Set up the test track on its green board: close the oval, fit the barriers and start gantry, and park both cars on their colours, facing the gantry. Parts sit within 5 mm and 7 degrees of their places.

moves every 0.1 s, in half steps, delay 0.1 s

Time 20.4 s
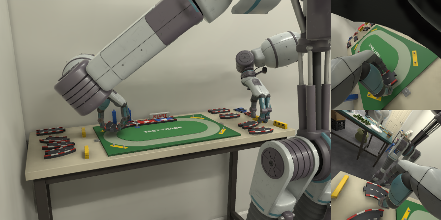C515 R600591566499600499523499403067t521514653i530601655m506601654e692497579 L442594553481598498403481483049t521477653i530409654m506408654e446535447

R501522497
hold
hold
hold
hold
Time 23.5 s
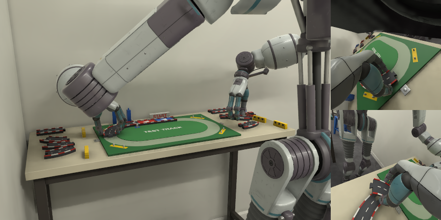C515 R577590579503600494429498430047t521522653i530589655m505590654e693499578 L440601553503600499401502486049t521477653i530409654m506408654e449538452

R437494538500578496500
R439494536501578497500e494488507
R440494533501574497500
R441494531503570497500e484512502
R443496530502568495500e483550489
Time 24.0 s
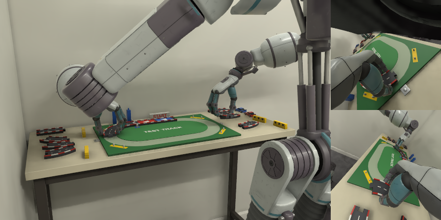C515 R562589589504600492401503488047t521522653i530589655m505590654e690498580 L440601554502600499401502486049t521477653i530409654m506408654e449538452

R444496532502568493500e478582476
R441496535502572493500e466588477
R439494538504576492500e448574487
R435494537505578492500e431558498
R435494537505578490500e416550504
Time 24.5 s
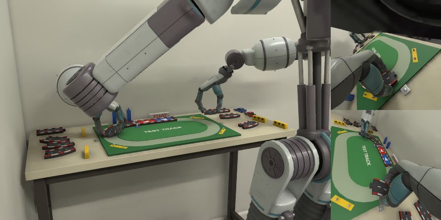C515 R548587597504599488413510548047t521522653i530589655m505590654e679516577 L440601553502600499401502486049t521477653i530409654m506408654e449538452

R435494537505578490500e401544505
R435496537504576488500e389540505
R435496537506576487500e378534505
R435498537506576487500e368528502
R441508535506570487500e373526496
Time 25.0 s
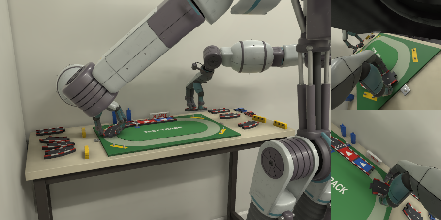C515 R532586607505599486463515592047t521522653i530589655m505590654e652525578 L440601553502600499401502486049t521477653i530409654m506408654e449538452

R448526528504560488500e384524488
R465538520505544490500e415522485
R481540511504522494500e452516486
R495530504504508499500e484510491
R500516500
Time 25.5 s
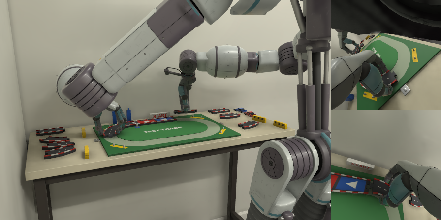C515 R523593612507599485502515599047t521522653i530589654m505590654e634530575 L440601554502600499401502486049t521477653i530409654m506408654e449538452

hold
hold
hold
Rt500513498
hold
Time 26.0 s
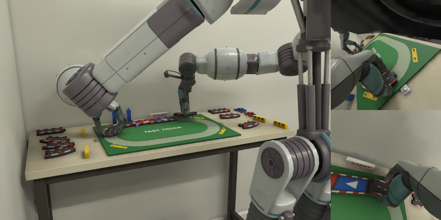C515 R523594612506599486502514599047t521522653i530589654m505590654e634530575 L440601554502600499401502486049t521477653i530409654m506408654e449537452

hold
R500506500497498499500 Lt501494499i500503500m500502500
R500512500495496498500 Lt500499500i500500501m500501500
R500514500495498498500 L500500500t500501500i500499500m500499500
R497512499
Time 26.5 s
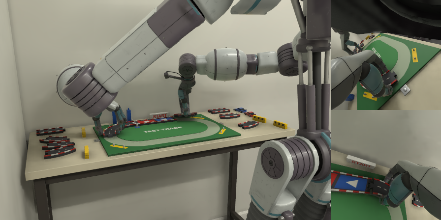C515 R523596612507598484501516599047t521522653i530589654m505590654e633530575 L440601553503600499401503486051t521479653i530408655m506407654e449537452

R496508501 Lt500501500i500498500m500499500
R495504504500498500500 L500498500m500498500
R495500504503498501500 L500482500t500505500i500495500m500495500
R494500502 L494462500500496500500t500501500i500498500m500498500
R498502501505500502500 L472446500502476499500t500503500i500496500m500497500
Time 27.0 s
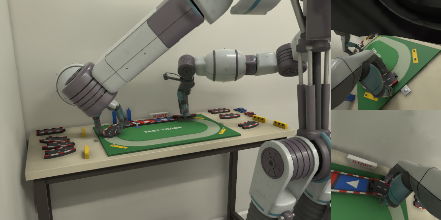C515 R522597613507599485500515599047t521522653i530589654m505590654e632530575 L440597554502600499401502485058t521482653i530404655m506403655e448537452

R499504498508500504500 L446444499502454499500t500504500i500495500m500496500
R500506496510500505500 L425460498503436501500
R500506496513502506500 L416478499503426501500t500502500
R503508497513502506500 L412490499504422499500
R502508495510502505500 L411492501506420498500
